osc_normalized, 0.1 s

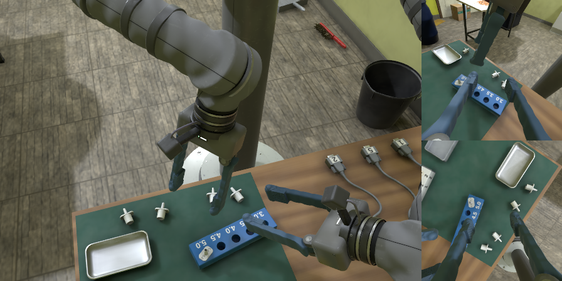R 584 87 121, 27 -10 -96, -19 -98 5, 70. L 575 207 128, -23 -85 -47, -96 27 -1, 54. Camera 892 239 694, -58 -23 -78, -36 93 -1

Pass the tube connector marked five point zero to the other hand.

done
